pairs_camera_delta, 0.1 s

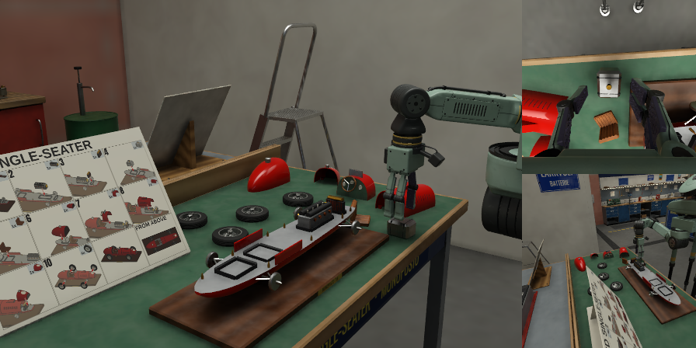R 327 76 1252, 1 96 30, -66 23 -72, 70. Base. Camera 508, -1 -96 -29

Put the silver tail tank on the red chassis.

position x=+0 y=+26 z=+8 rotation rx=-0.5 ry=+0.5 rz=-0.1 | base forward=+0 left=+0 turn_left=+0.0
